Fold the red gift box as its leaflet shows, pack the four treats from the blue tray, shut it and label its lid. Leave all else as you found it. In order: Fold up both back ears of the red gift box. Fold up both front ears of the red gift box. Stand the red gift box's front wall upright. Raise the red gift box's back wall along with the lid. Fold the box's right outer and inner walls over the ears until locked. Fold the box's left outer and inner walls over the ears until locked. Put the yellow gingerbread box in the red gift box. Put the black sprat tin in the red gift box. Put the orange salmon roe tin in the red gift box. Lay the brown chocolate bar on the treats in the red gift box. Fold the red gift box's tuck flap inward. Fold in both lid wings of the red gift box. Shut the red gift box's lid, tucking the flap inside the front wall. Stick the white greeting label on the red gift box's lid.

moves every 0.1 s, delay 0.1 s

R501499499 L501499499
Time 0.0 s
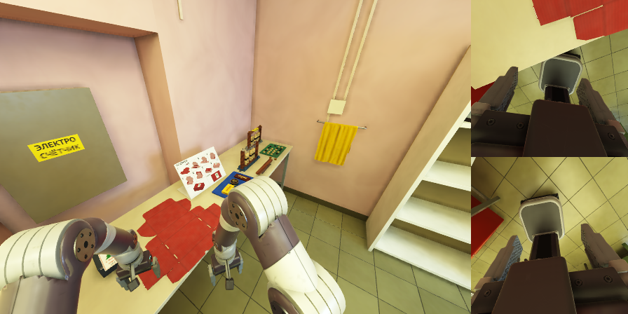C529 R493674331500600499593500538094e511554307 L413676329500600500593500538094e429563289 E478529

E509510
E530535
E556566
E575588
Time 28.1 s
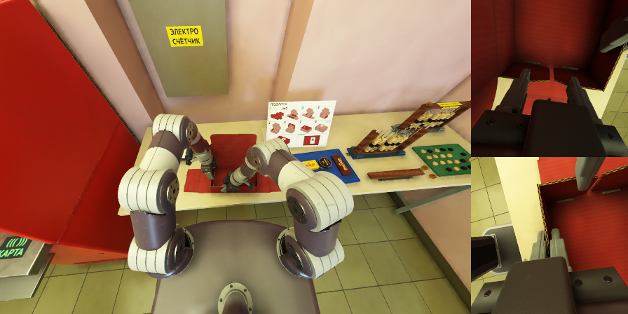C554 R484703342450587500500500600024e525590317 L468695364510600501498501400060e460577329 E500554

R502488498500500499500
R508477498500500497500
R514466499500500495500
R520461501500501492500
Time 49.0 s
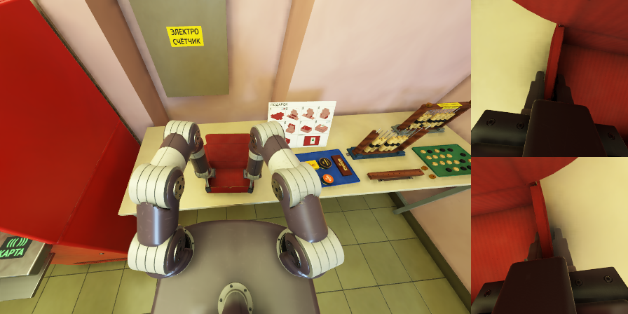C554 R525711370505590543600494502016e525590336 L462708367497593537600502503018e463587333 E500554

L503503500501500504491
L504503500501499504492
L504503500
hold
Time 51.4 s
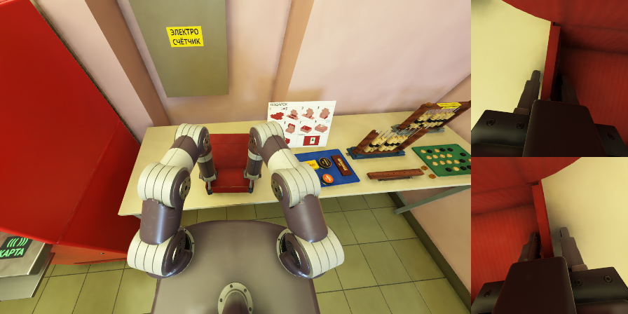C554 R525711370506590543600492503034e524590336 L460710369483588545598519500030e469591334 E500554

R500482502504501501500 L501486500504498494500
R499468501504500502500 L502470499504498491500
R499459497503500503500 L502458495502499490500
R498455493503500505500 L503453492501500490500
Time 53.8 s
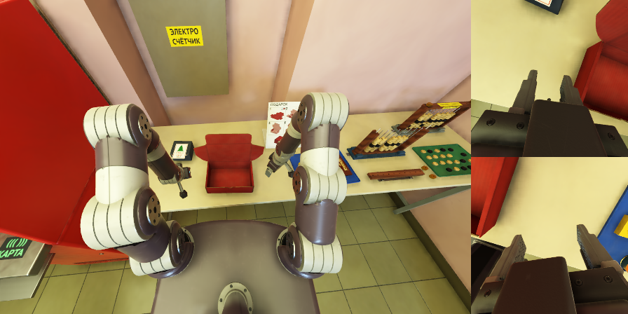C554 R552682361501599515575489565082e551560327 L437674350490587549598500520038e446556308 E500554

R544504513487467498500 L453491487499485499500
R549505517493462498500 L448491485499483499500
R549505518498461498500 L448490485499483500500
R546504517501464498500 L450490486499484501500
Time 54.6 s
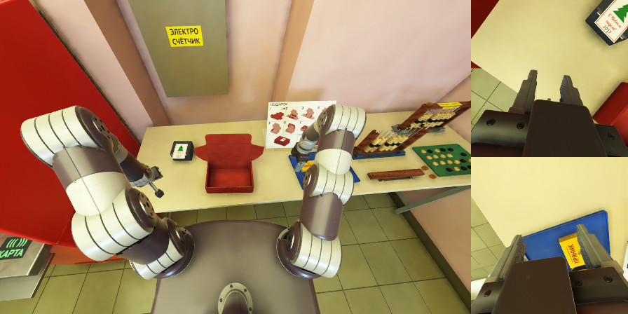C554 R584686373499600500498500600082e571573332 L403668341475588540584499555038e431551299 E500554

hold
R500499499500500499500
hold
hold
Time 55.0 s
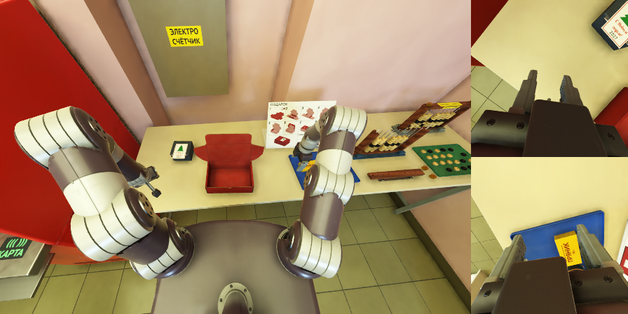C554 R586686374500600501493499600082e572574332 L401667340473588539582500557038e430551298 E500554

B501496500
B505485502
B510470504
B515457505
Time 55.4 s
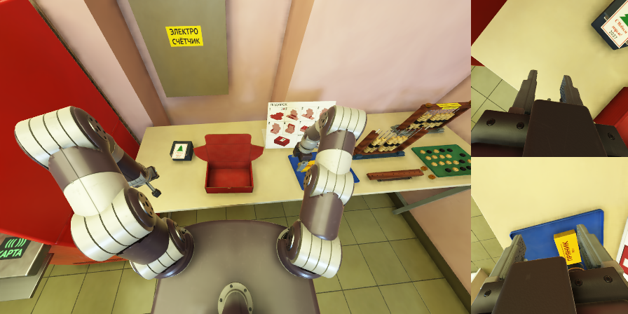C554 R587685374501600501493499600082e574574333 L401668340474588539582499557038e432551299 E500554

B517449505
B518447506
B516452506
B513462505
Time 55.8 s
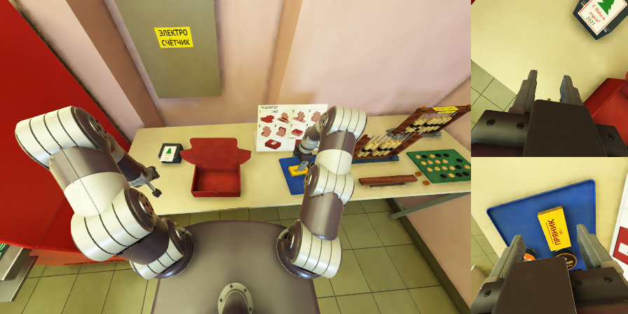C554 R586686374500600500493500600082e571574332 L400667340473588539582500557038e429551298 E500554

B508477503
hold
hold
hold
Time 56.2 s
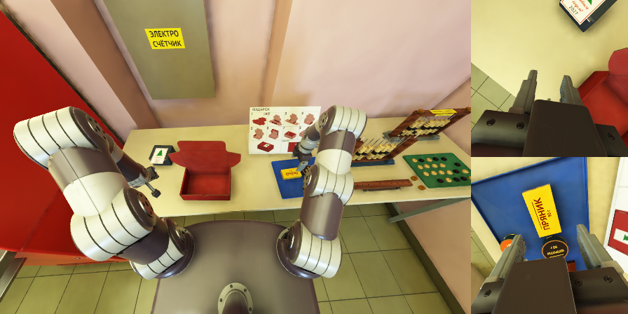C554 R584686374500600500493500600082e569574331 L399667339473588539582500557038e428551297 E500554

hold
hold
hold
hold
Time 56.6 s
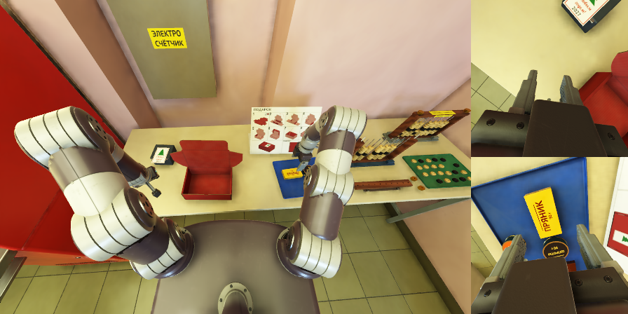C554 R586686374501600501493499600082e572574332 L401668340473588539582500557038e431551298 E500554

hold
hold
hold
R500509498500499500500
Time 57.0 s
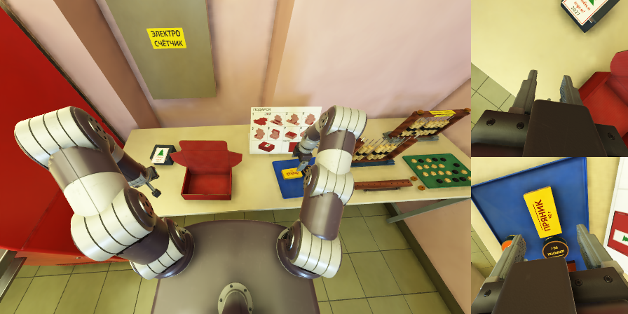C554 R586686374501600501493499600082e572574332 L401667340473588539582500557038e430551298 E500554

R499520497500497500500
R499530495500496500500
R499534495500496500500
R499532495500496500500
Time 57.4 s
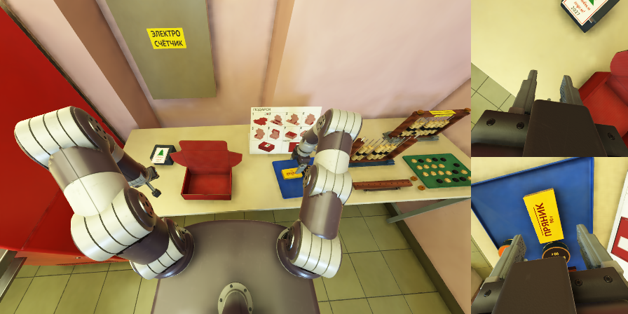C554 R586693373500600500489500599082e572579334 L401667340473588539582500557038e430551298 E500554

R498527496500497500500
R499522498501498500500
R499520498
R500517499
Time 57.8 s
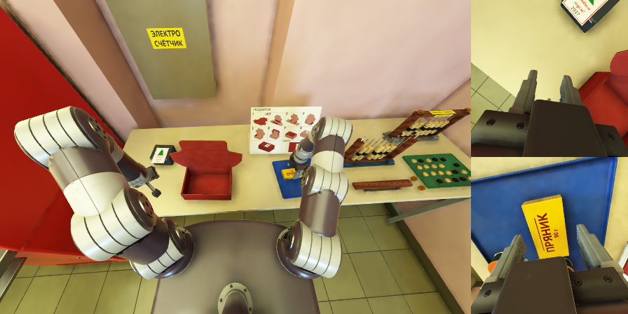C554 R585706372500600500485500599082e573588338 L401667340473588539582500557038e430551298 E500554

R500515499500500500500
R500509499
hold
hold
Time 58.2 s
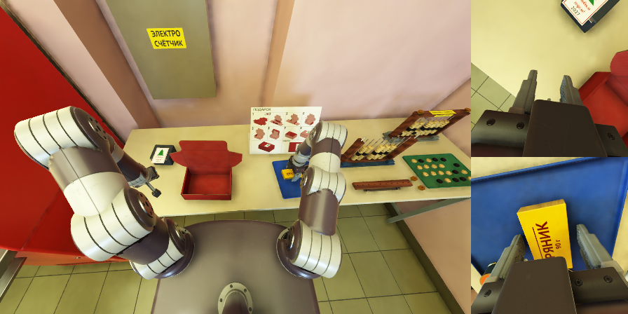C554 R585712372500600500484500599082e574594339 L401667340473588539582500557038e430551298 E500554

R500498499500500500473
hold
R500499500
hold
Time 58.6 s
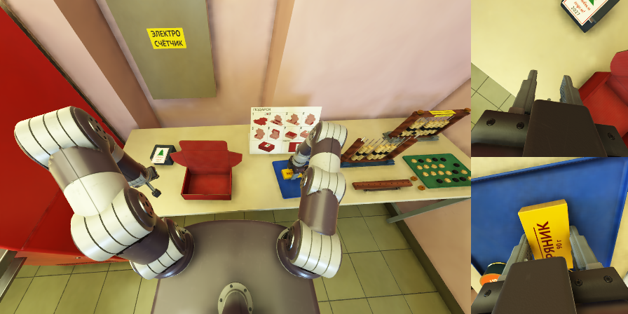C554 R585712372500600500484500599057e574594339 L401667340473588539582500557038e430551298 E500554

R500498499
R500490499
R500480499
R500473499
R500473499
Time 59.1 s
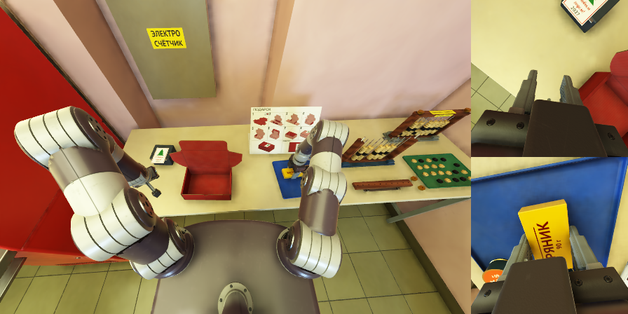C554 R585708372500600500484500599057e574590338 L401667340473588539582500557038e430551298 E500554

R500482499
hold
hold
hold
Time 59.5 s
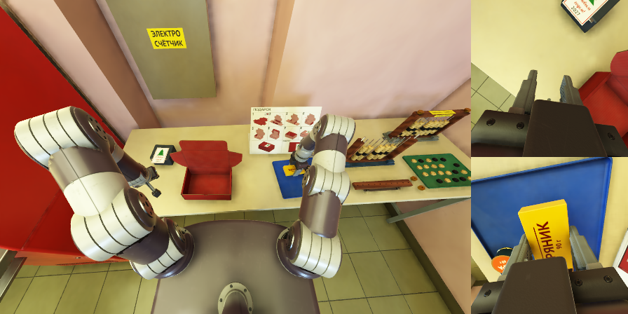C554 R585701372500600500484500599057e573584337 L401667340473588539582500557038e430551298 E500554

R491487495500500500496
R480475491500501500500
R468469486
R459472483500502500500
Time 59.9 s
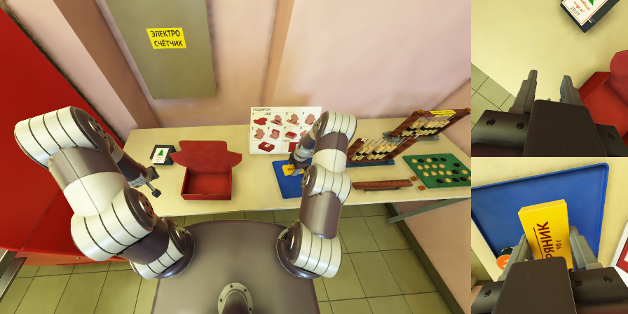C554 R581697370500600500485500599057e570579335 L400667340473588539582500557038e430551298 E500554

R453480480
R451488479500502501500
R450494479499502501500
R450496479499502501500
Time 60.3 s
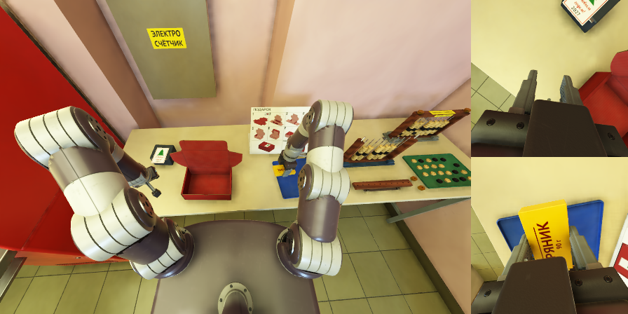C554 R564688363501600501488499599057e559568331 L401667340473588539582500557038e430551298 E500554

R450497479500502501500
R449497479500503501500
R448497480
R447497481499502501500
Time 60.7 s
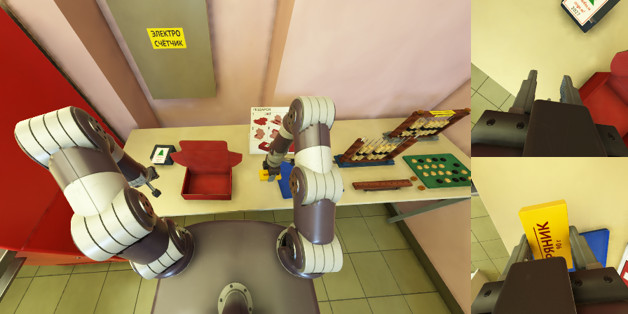C554 R543687355501600501491499600057e545564329 L401668340473588539582500557038e430551298 E500554

R447497485499502501500
R446498488500502501500
R445499491500502501500
R445499493500502501500
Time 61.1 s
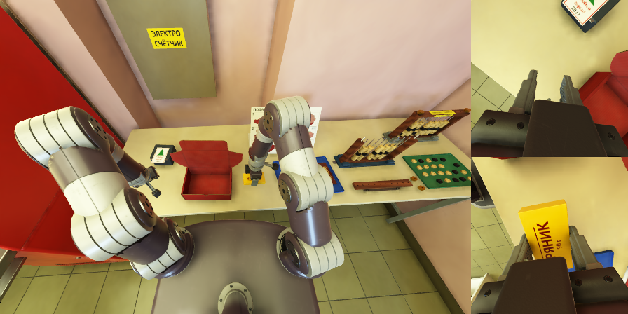C554 R521686349501600500494500600057e529563325 L401668340473588539582500557038e431551298 E500554

R445498494500502501500
R445498495
R446499495500502501500
R447501495
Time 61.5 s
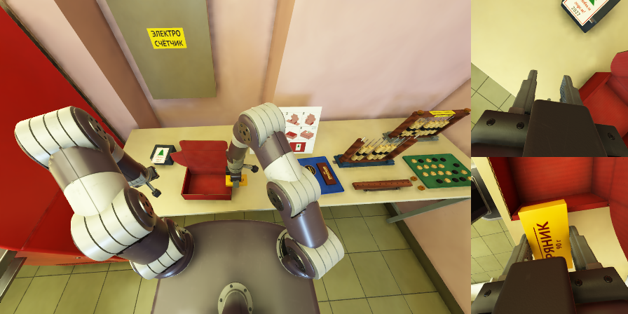C554 R499686346501600500497500600057e515566320 L401668340473588539582500557038e431551298 E500554

R451510495500501501500
R458521496500501502500
R472534498
R485542499
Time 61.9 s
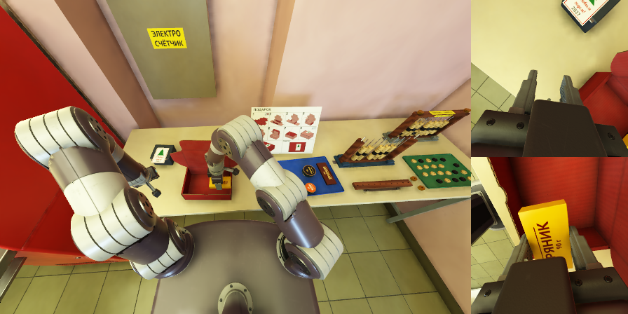C554 R479690345501600500499500600057e503573318 L401668340473588539582500557038e431551298 E500554

R495543499
R499537499
R501527499
R501518499501500500514
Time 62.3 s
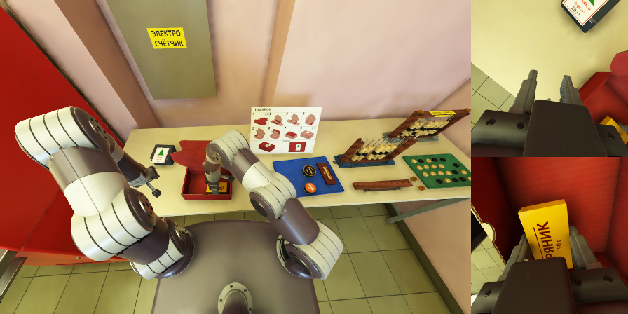C554 R475707345500600500499500600057e497588321 L401668340473588539582500557038e431551298 E500554

R501509499
hold
hold
hold
hold
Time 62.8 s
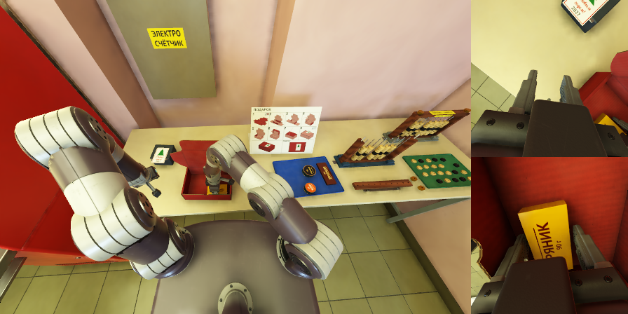C554 R475712345500600500499500600071e496592322 L401668340473588539582500557038e431551298 E500554

hold
hold
hold
R502499499
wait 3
R501487499
R501473499
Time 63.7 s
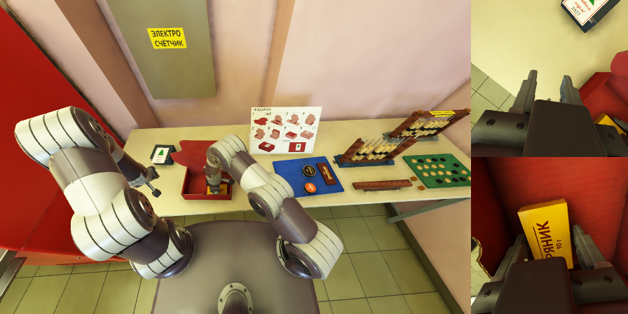C554 R475712345500600500499500600071e497592322 L401668340473588539582500557038e431551298 E500554

R503459499
R508452499
R520454500500504500500
R534463501499508500500
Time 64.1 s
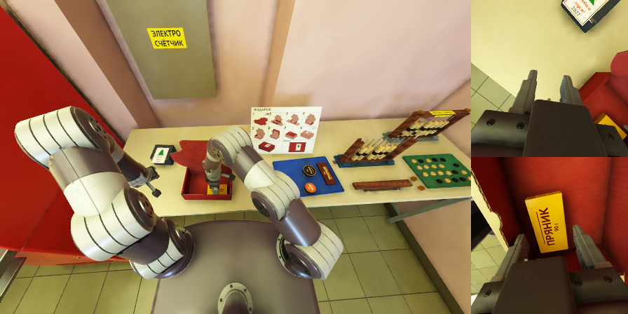C554 R477698345500600501499499600071e500579319 L401668340473588539582500557038e431551298 E500554

R546480502499512500500
R554493503499516499500
R558499503500518499500
R558500503500518499500
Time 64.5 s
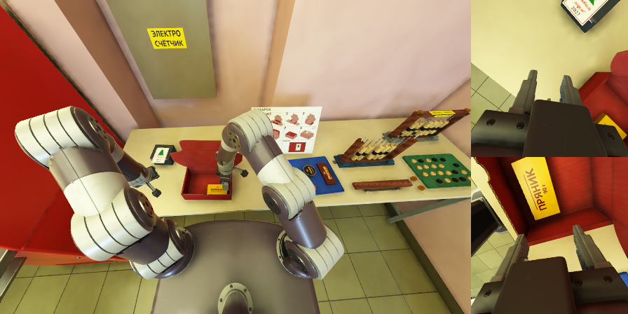C554 R493688346500600500515500599071e512568320 L401668340473588539582500557038e431551298 E500554

R557500503500518500500
R557500504500518499523
R555500505499518499500
R552500507499519499500
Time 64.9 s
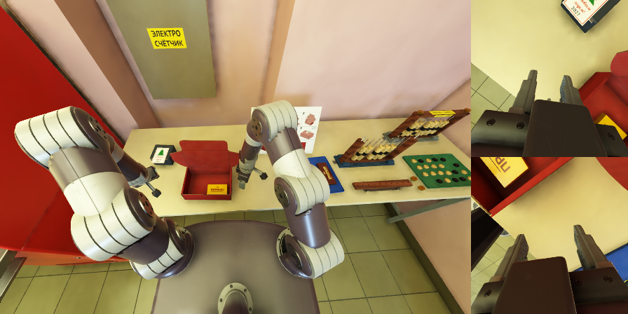C554 R516688348499600500540500592088e526565325 L401668340473588539582500557038e431551298 E500554

R548501508500519499500
R545501509500519499500
R542501510501520499500
R539500510501520499500
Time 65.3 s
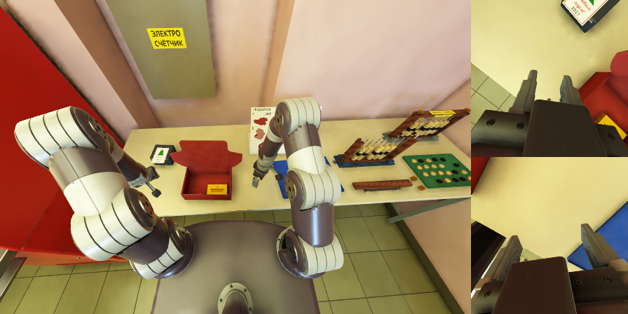C554 R536689351500600499563501578094e540565328 L401668340473588539582500557038e430551298 E500554

R538500510501519500500
R538501511501519500500
R538501511500519499500
R537500511500519499500
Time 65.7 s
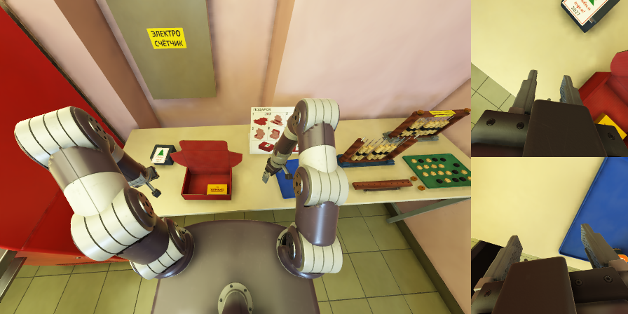C554 R551689356499600500582500557094e551566330 L401668340473588539582500557038e430551298 E500554

R536500511500519499500
R536501510500519500500
R537501510500519500500
R537500511501519499500
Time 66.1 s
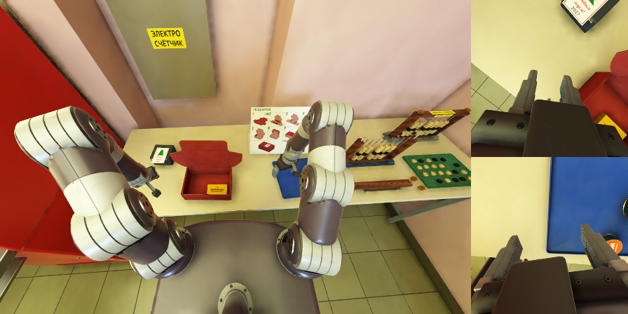C554 R566689361500600500594501533094e561569331 L401668340473588539582500557038e430551298 E500554

R537500511501519499500
R536500510500518500500
R536500510500518500500
R536500511501519499500
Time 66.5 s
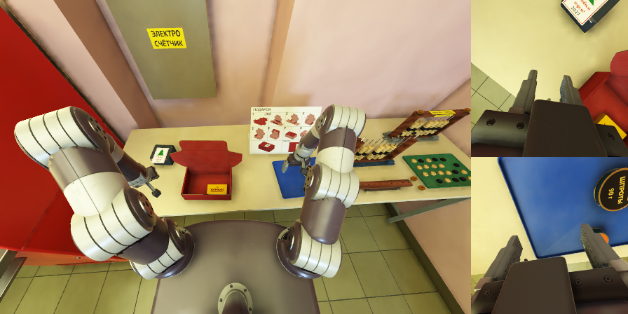C554 R581690365499600500600501506094e570573331 L401667340473588539582500557038e430551298 E500554

R536501511500519499500
R535501510500518500500
R536503510501518500500
R536506510501519499500
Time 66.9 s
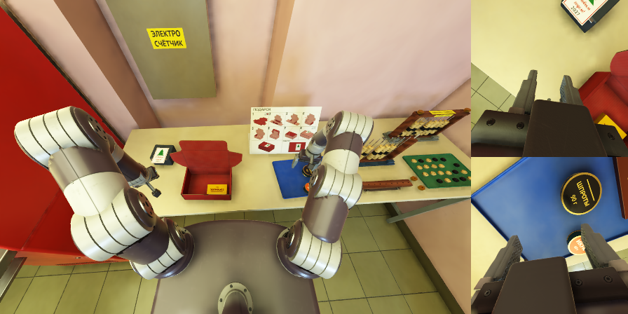C554 R596691370499600500598501479094e579578331 L401667340473588539582500557038e430551298 E500554

R533509510500517499500
R528511509500515499500
R521510506501511500500
R514507504501507500500
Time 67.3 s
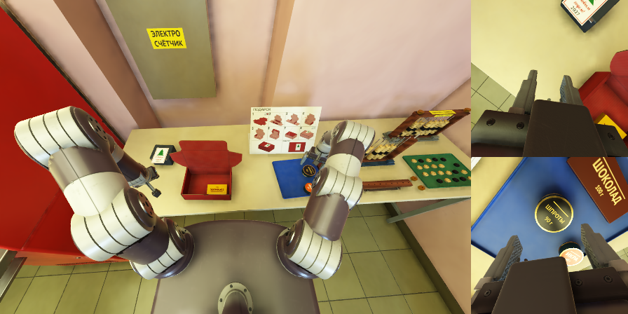C554 R610694375500600499589500455094e586588332 L401667340473588539582500557038e430551298 E500554

R507503501
R501500500500501499500
hold
R499499499
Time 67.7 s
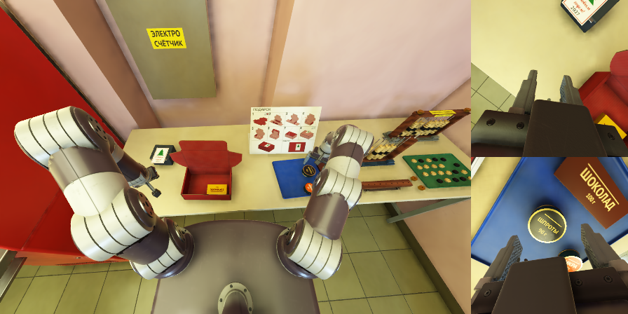C554 R614696376500600500586500449094e588592332 L400667340473588539582500557038e430551298 E500554

hold
hold
R499499499
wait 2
R499499500
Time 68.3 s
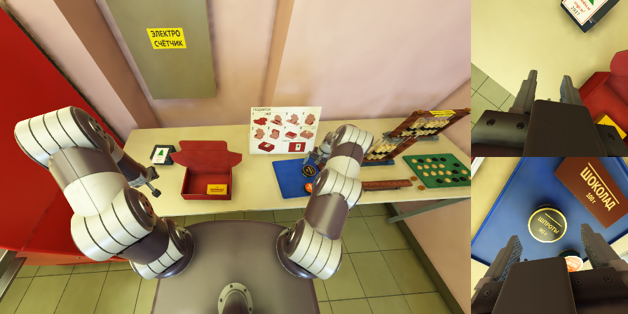C554 R614697376500600500586500449094e588592332 L401667340473588539582500557038e430551298 E500554

hold
hold
R498510498
R496522497
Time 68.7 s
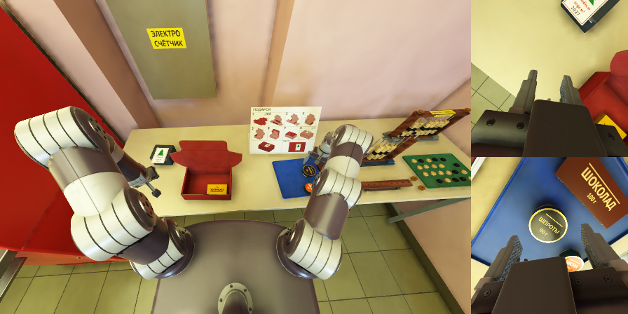C554 R614697376500600500586500449094e588592332 L401667340473588539582500557038e430551298 E500554

R496527498500499500500
R498525499
R499522499
R500519499
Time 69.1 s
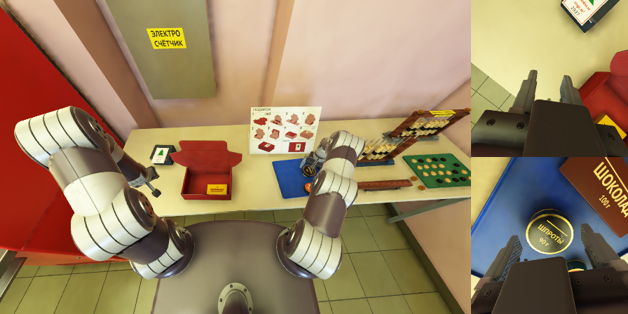C554 R612708376500600499587500450094e588599333 L401667340473588539582500557038e430551298 E500554

R500510499
R500503499
hold
R499499499501500500477
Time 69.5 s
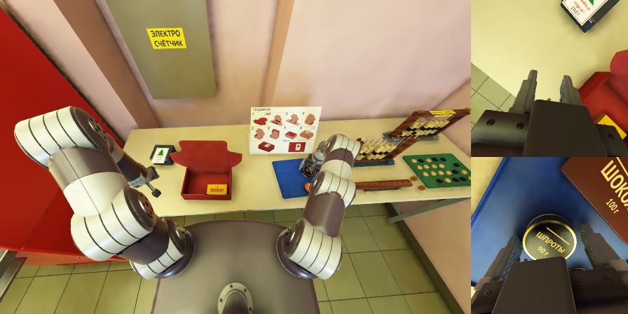C554 R612712376500600500587500450094e588604334 L401667340473588539582500557038e430551298 E500554

hold
R500499499500500500500
hold
R500497499
R500489499
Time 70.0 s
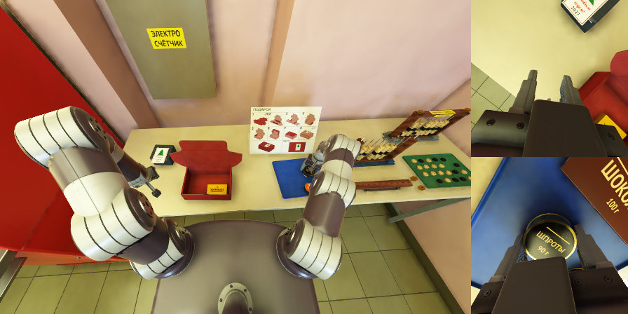C554 R612712376500600500587500450074e588604334 L401667340473588539582500557038e430551298 E500554

R500479499
R499473499
R499473499
R499482499
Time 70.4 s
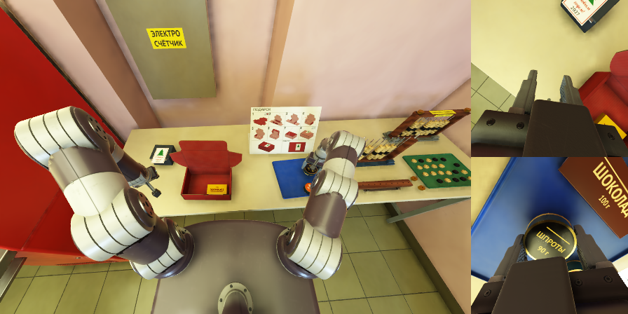C554 R612705376500600500587500450074e588598333 L400667340473588539582500557038e430551298 E500554

hold
hold
hold
R489486496500497500496
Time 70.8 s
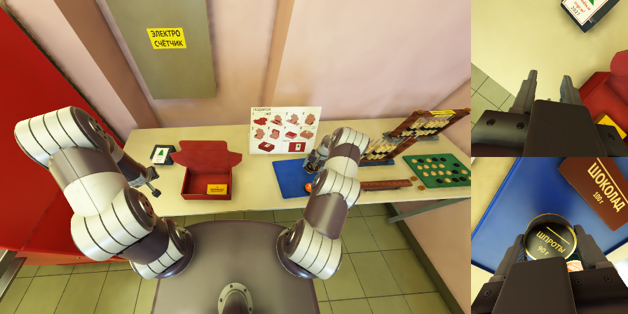C554 R612701376500600500587500450074e588595333 L401667340473588539582500557038e430551298 E500554

R477473492500493500500
R465468488500489500500
R456472486499487500500
R450480484499485500500
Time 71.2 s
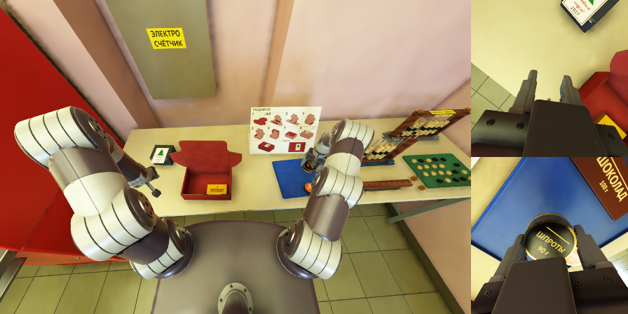C554 R604693373500600501591500458073e583584331 L400667340473588539582500557038e430551298 E500554

R447489483499484500500
R446495482500484501500
R445497481500484501500
R445497481499484501500
